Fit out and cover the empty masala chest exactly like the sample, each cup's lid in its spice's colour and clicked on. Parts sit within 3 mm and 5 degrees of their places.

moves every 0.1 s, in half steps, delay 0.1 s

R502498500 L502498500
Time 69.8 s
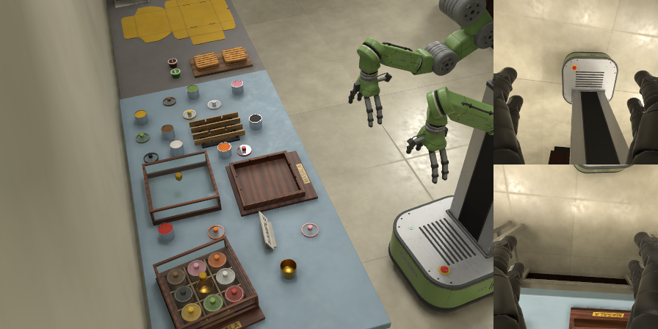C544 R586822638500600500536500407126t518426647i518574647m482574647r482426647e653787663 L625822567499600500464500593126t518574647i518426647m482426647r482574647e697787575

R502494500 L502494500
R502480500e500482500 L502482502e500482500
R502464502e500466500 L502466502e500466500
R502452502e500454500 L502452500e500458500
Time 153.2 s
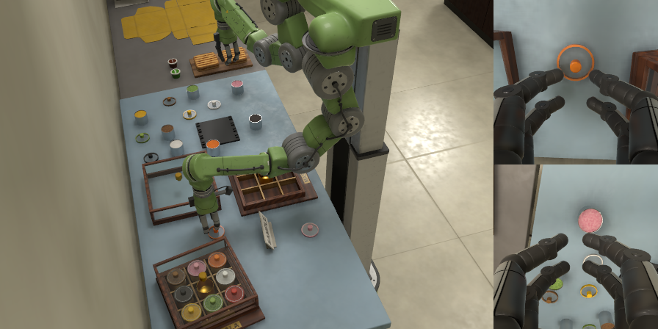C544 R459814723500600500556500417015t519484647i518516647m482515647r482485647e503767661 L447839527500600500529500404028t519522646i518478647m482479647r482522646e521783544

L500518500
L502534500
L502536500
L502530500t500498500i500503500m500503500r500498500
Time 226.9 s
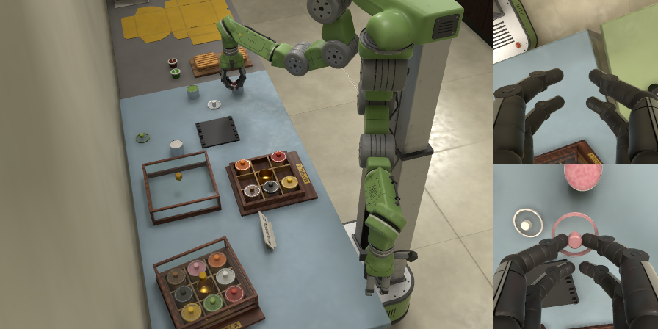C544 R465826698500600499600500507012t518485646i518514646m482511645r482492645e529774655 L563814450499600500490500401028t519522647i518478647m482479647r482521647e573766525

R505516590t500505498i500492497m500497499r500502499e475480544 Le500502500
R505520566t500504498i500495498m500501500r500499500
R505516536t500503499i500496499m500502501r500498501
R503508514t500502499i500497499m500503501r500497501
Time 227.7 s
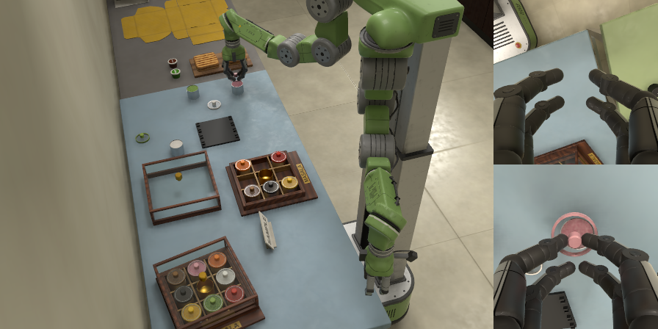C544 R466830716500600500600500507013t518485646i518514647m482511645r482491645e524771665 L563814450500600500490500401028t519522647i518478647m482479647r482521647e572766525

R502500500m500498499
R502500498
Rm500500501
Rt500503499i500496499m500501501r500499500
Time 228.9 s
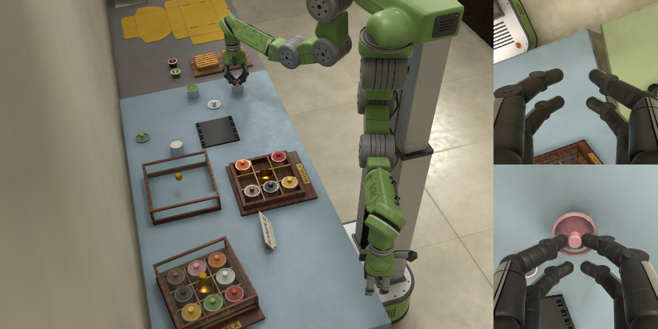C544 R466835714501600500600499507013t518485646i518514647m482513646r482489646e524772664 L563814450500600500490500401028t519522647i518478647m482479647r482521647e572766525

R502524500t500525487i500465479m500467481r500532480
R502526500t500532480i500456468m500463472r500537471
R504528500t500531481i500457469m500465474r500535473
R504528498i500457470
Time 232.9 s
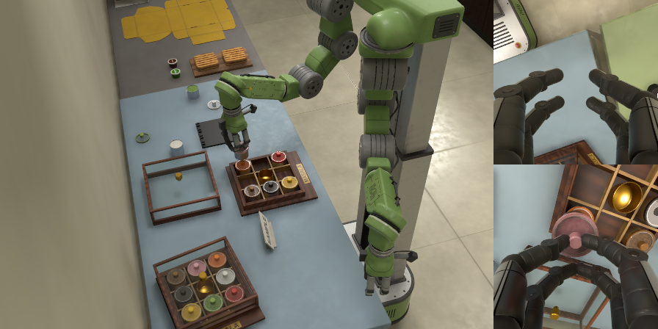C544 R471815586500600501553501415008t518488645i518512646m482505643r482496643e530779627 L563814450500600500490500401028t519522647i518478647m482479647r482521647e572766525

R522508428498518498500
R516508453498512498500
R508504477498506500500
hold
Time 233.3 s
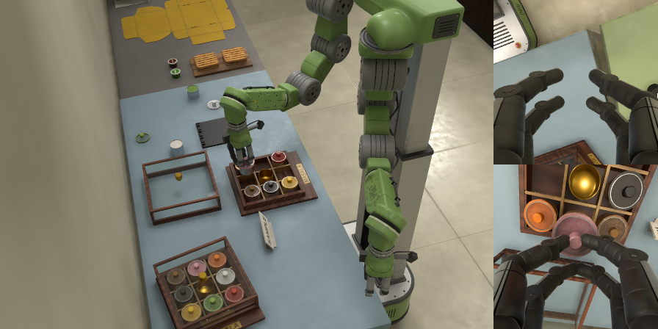C544 R474817575500600501545500410008t518488645i518512646m482506643r482496643e528781623 L563814450500600500490500401028t519522647i518478647m482479647r482521647e572766525

hold
R502498504
hold
hold
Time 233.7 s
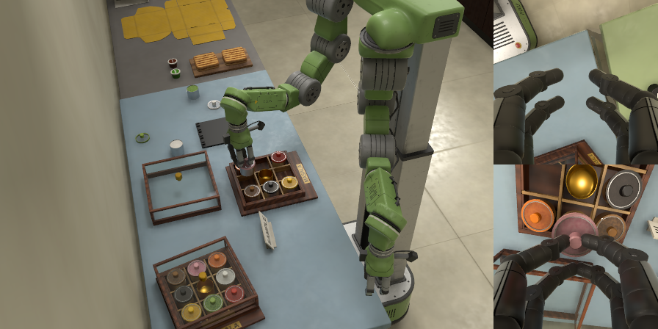C544 R474817575500600500544500410008t518488645i518512646m482506643r482496643e528781622 L563814450500600500490500401028t519522647i518478647m482479647r482521647e573766525

hold
R498516504498500498500
R494536504496500498500e501516508
R496550504496500498500e505520510
R500554504
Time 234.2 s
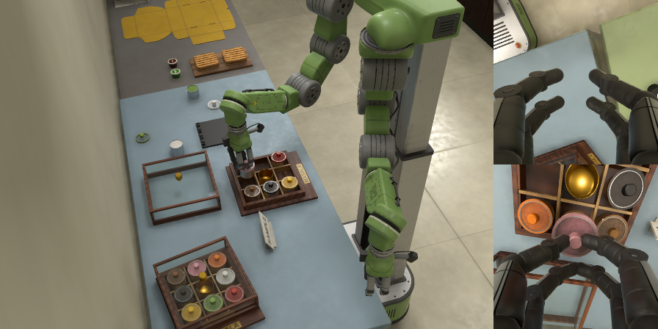C544 R473821574501600499545498410008t518488645i518512646m482505643r482496643e528783623 L563814450500600500490500401028t519522647i518478647m482479647r482521647e573766525

R502548504
R502538502
R502528502
R502520502t500523487i500464478m500473482r500528481
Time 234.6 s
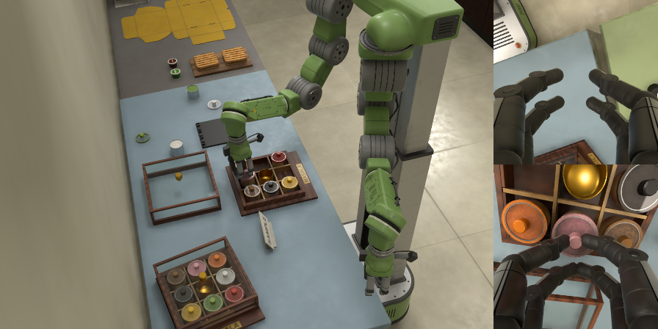C544 R473832575502600498544498410008t518488645i518512646m482506643r482496643e530787624 L563814450500600500490500401028t519522647i518478647m482479647r482521647e573766525

R500510502t500508497i500486495m500490495r500510495
R502504504t500499500i500500501m500500501r500500501
Rt500499500i500501500m500501500r500499500
Rt500499499i500502499m500501499r500499499
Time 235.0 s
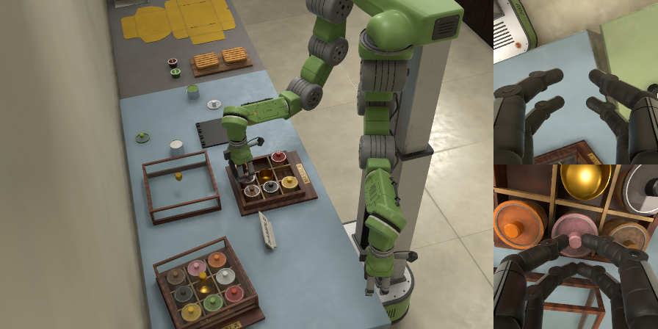C544 R473835575501600498544497410012t518486646i518514647m482507644r482495644e530788625 L563814450500600500490500401028t519522647i518478647m482479647r482521647e573766525

Rt500499499i500502499m500501499r500499499
Rt500495500i500506500m500507501r500493501
R500496502t500493501i500506500m500510502r500488502
R500494502m500510502r500488502
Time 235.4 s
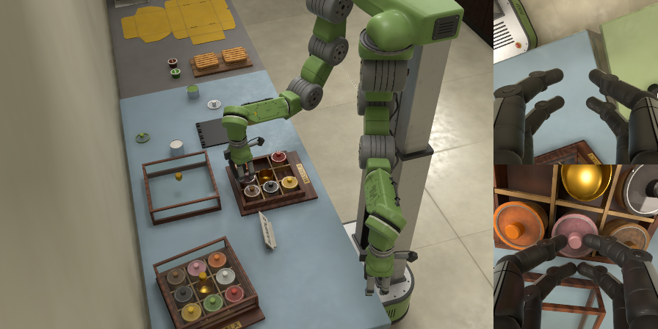C544 R473835575501600498544497410017t518483645i518516646m482509643r482492643e530788625 L563814450500600500490500401028t519522647i518478647m482479647r482521647e573766525

Rt500498501i500503500m500507502r500491502
R502498502m500505502
Rr500497501
hold
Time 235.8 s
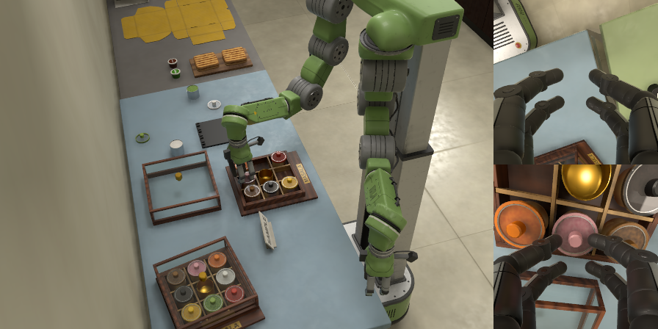C544 R473834575501600498544498410027t518478646i518521646m482520646r482480646e530788625 L563814450500600500490500401028t519522647i518478647m482479647r482521647e573766525

hold
hold
hold
R502498504
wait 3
R500484502
R498468504
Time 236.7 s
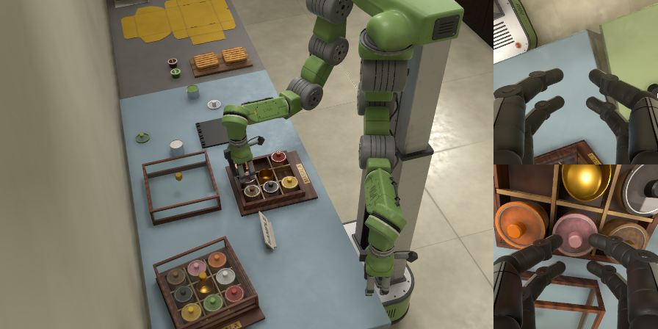C544 R473834575501600498544497410027t518479646i518522646m482521647r482479646e530788625 L563814450500600500490500401028t519522647i518478647m482479647r482521647e573766525

R485462519
R467466537
R446474554
R431480568
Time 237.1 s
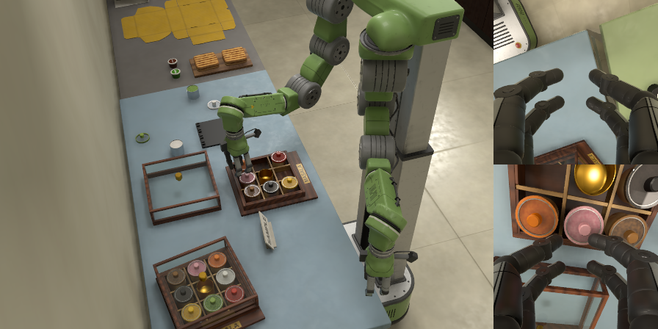C544 R470827578501600498544497410027t518479646i518522646m482521647r482479646e528785625 L564814450499600500490500401028t519522647i518478647m482479647r482521647e573766525

R424488574
R424494574502500502500
R424496574
R424498576502500502500
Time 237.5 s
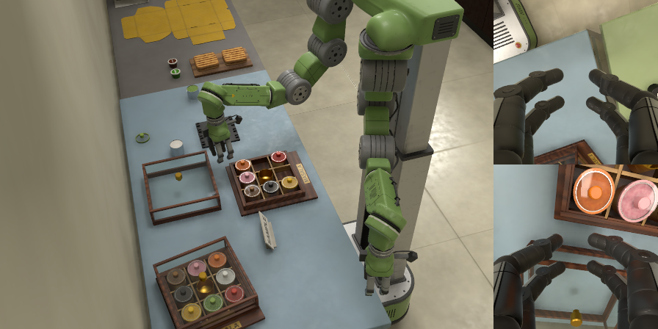C544 R453825594502600498545497410027t518479646i518522646m482521647r482479646e520782627 L563814450500600500490500401028t519522647i518478647m482479647r482521647e573766525

R424500576
R424502576502500502500
R426506574
R425512572
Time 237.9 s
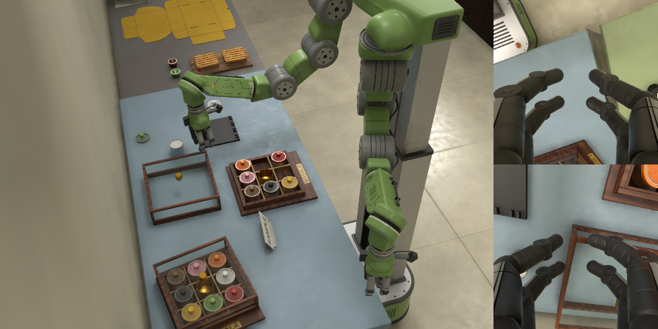C544 R434825612502600499545498411027t518479646i518522646m482521647r482479646e505777632 L563814450499600500490500401028t519522647i518478647m482479647r482521647e573766525

R429524570
R437532563502500504500
R457538543
R478536522
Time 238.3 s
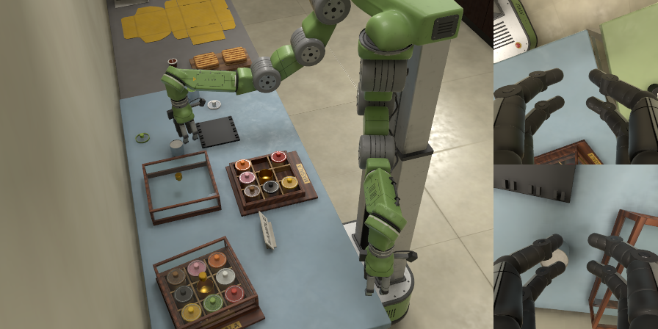C544 R419831626502600500545499411027t518479646i518522646m482521647r482479646e495772636 L563814450500600500490500401028t519522647i518478647m482479647r482521647e573766525

R493522509
hold
hold
hold
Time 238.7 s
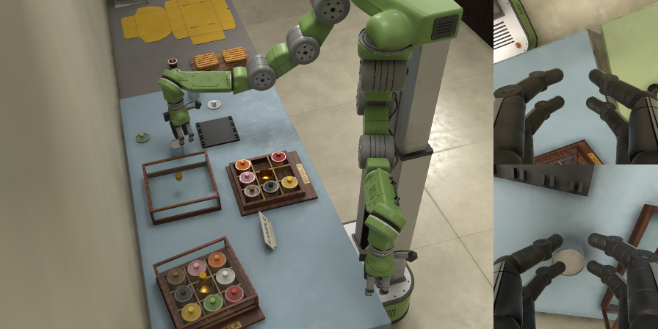C544 R417835628501600500545500411027t518479646i518522646m482521647r482479646e494772636 L563814450500600500490500401028t519522647i518478647m482479647r482521647e573766525

hold
hold
B503498500
B510493500
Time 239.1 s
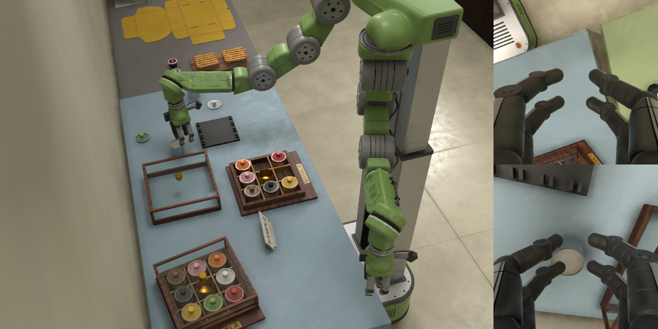C544 R417835628500600500545500411027t518479646i518522646m482521647r482479646e494773636 L563814450500600500490500401028t519522647i518478647m482479647r482521647e573766525

B521485500
B531478500
R490508507 B540472500
B546467499
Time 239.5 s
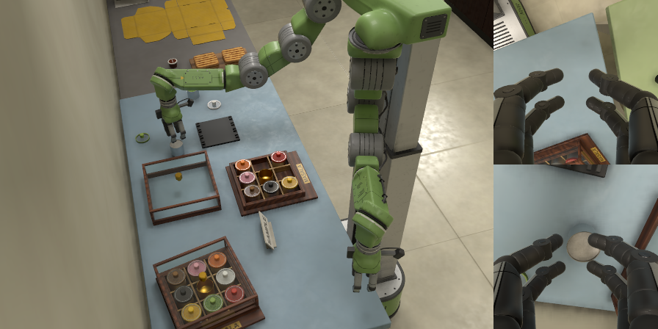C544 R407834632500600500545500411027t518479646i518522646m482521647r482479646e485772640 L553814454499600500490500401028t519522647i518478647m482479647r482521647e563766529

B548465499
B548465500
B545468500
B540472500
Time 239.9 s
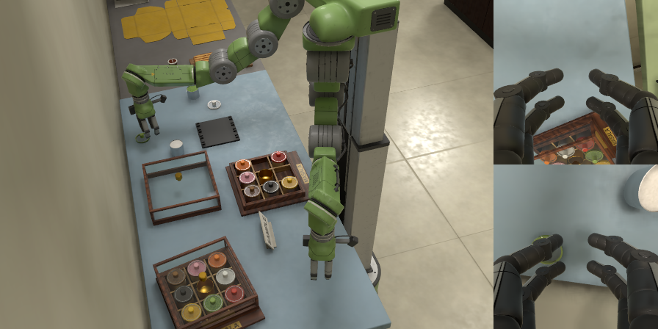C544 R381836642501600500545500411027t518479646i518522646m482521647r482479646e461773649 L526814464500600500490500401028t519522647i518478647m482479647r482521647e539766538

B532477500
B522484500
B511492499
hold
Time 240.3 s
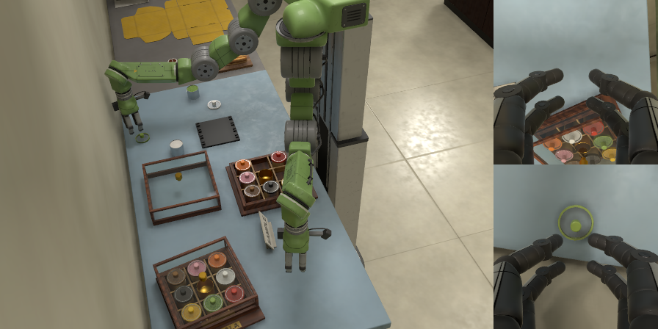C544 R367836648501600500545500410027t518479646i518522646m482521647r482479646e446773655 L512814470500600500490500401028t519522647i518478647m482479647r482521647e523766544

hold
hold
hold
hold
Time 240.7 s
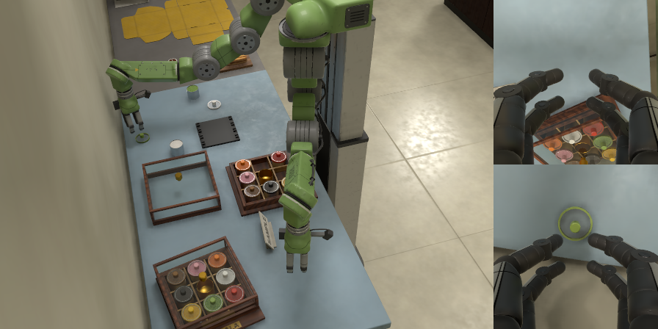C544 R368834648500600500545500410027t518479646i518522646m482521647r482479646e445773656 L514814469499600500490500401028t519522647i518478647m482479647r482521647e522766545

hold
hold
hold
hold
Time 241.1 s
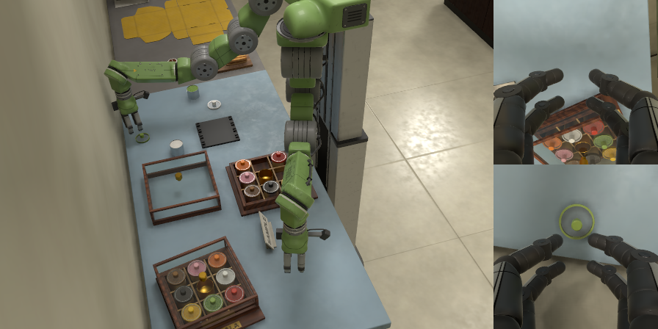C544 R367835648500600500544500410027t518479646i518522646m482521647r482479646e444773656 L512814470500600500490500401028t519522647i518478647m482479647r482521647e522766544

R506498500
R508512499
R510522501
R508518503
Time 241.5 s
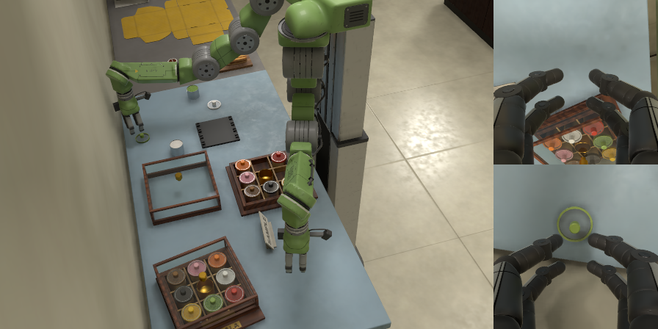C544 R369837648500600500544500410027t518479646i518522646m482521647r482479646e445773656 L513814469499600500490500401028t519522647i518478647m482479647r482521647e522766544

hold
hold
hold
hold
